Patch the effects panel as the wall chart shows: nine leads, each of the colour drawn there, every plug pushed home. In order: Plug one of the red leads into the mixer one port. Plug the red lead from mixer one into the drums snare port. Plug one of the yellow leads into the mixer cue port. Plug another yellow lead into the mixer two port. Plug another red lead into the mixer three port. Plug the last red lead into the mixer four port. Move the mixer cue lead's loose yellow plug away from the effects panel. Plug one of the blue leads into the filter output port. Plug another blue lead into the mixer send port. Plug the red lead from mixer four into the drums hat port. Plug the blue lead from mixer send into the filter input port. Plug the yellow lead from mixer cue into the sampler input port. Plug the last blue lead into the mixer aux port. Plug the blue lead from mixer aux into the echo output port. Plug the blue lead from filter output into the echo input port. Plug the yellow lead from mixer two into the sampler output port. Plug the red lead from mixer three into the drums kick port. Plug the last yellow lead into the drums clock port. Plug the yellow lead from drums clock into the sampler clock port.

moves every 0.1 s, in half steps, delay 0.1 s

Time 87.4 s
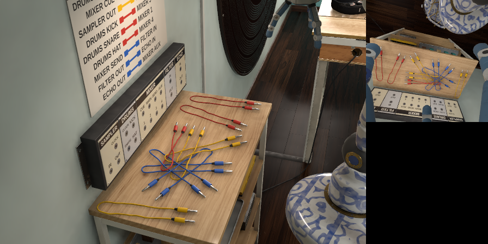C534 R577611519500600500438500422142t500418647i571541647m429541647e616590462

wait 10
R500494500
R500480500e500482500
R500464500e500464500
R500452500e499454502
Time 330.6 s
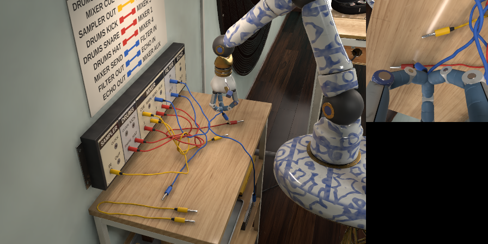C534 R527702568500600500407500536000t500493634i508506634m496504633e584589538

hold
hold
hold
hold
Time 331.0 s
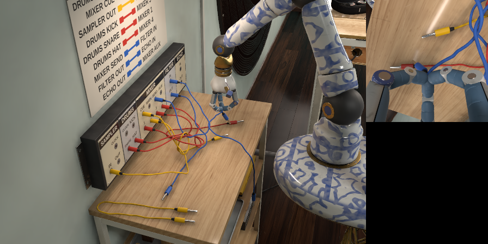C534 R527702568500600500407500536000t500493634i508506634m496504633e584589538

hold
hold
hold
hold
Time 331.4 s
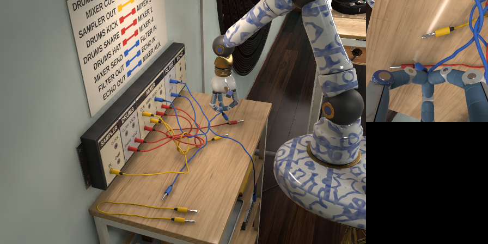C534 R527702568500600500407500536000t500493634i508506634m496504633e584589538

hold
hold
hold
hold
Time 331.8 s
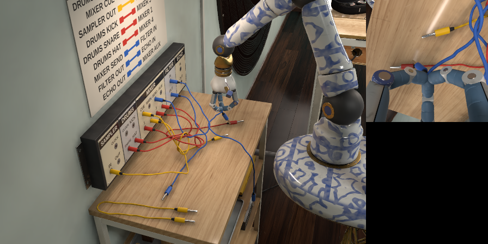C534 R527702568500600500407500536000t500493634i508506634m496504633e584589538

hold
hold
R502498505t500511492i486491490m510493491
R503500511t500512491i485490488m511492489
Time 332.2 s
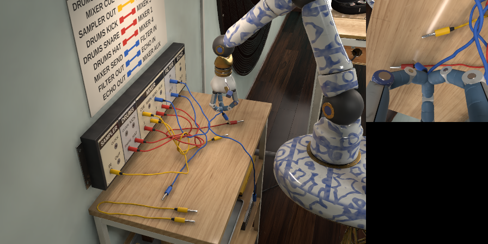C534 R527702568500600500407500536000t500493634i508506634m496504633e584589538

R506500522
R507500532
R511500538
R511500541
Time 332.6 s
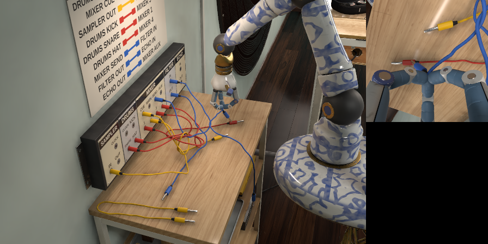C534 R528701572500600500407500536000t500493634i508506634m496504633e584590540

R510500543
R510500543
R510500543
R511500541
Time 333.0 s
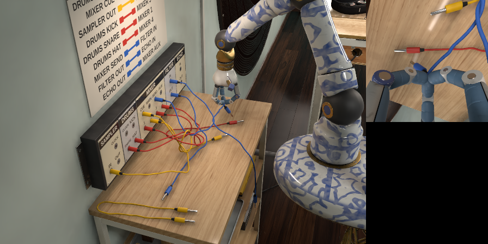C534 R530702580500600500407500536000t500493634i508506634m496504633e585592544

R511502541
R510500543
R510500543
R511500541
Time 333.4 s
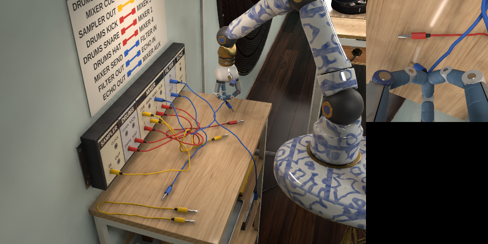C534 R532702589500600500407500536000t500493634i508506634m496504633e586595548

R509500537
R508500530
R506500522
R504500514
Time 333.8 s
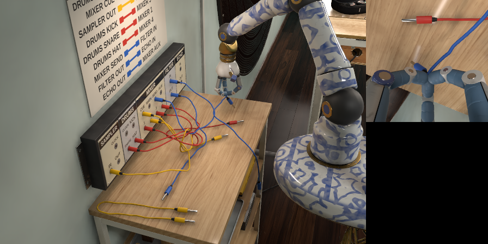C534 R534702597500600499407500536000t500493634i508506634m496504633e586597551

hold
hold
hold
hold
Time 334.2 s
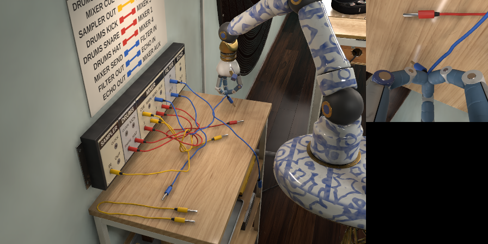C534 R534702598500600500407500536000t500493634i508506634m496504633e586598552

hold
hold
hold
hold
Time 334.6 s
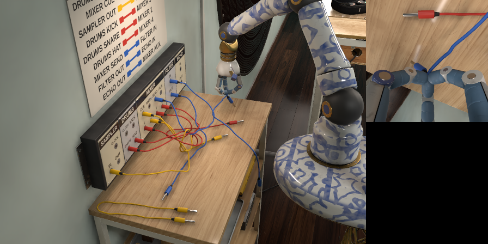C534 R534702598500600500407500536000t500493634i508506634m496504633e586598552

hold
hold
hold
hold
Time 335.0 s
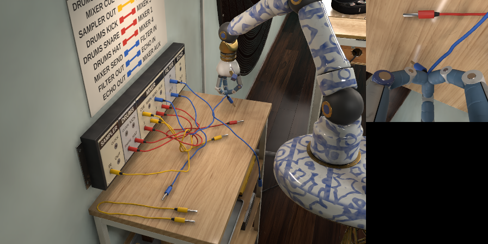C534 R534702598500600500407500536000t500493634i508506634m496504633e586598552

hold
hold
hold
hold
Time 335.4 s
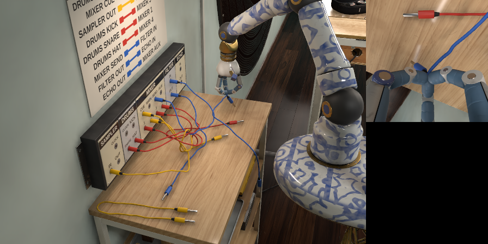C534 R534702598500600500407500536000t500493634i508506634m496504633e586598552

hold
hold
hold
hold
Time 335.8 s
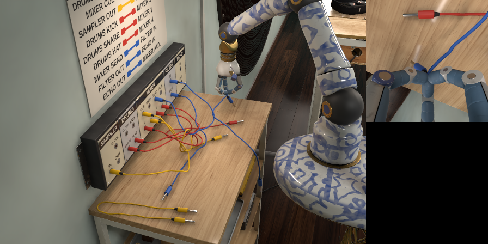C534 R534702598500600500407500536000t500493634i508506634m496504633e586598552

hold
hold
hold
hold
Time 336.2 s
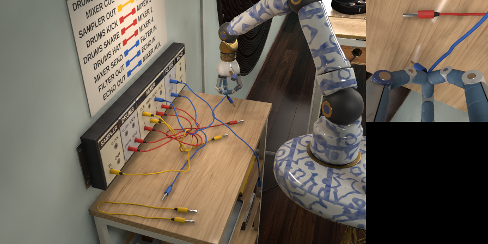C534 R534702598500600500407500536000t500493634i508506634m496504633e586598552

R502500505
R504500514e506508510
R506502522e507512516
R508504530
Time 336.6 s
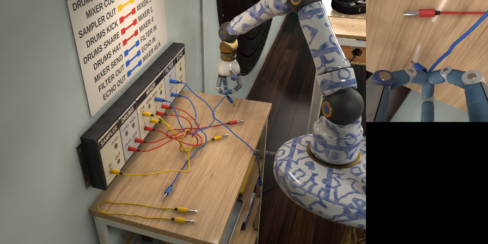C534 R534702599500600500407500536000t500493634i508506634m496504633e587598553

R508506534
R509508537
R509510537
R509514533
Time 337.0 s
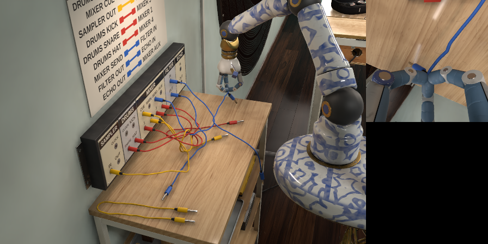C534 R536703606500600500407500536000t500493634i508506634m496504633e587602557

R506514526
R503516520
R498516512
R494516506503502499500
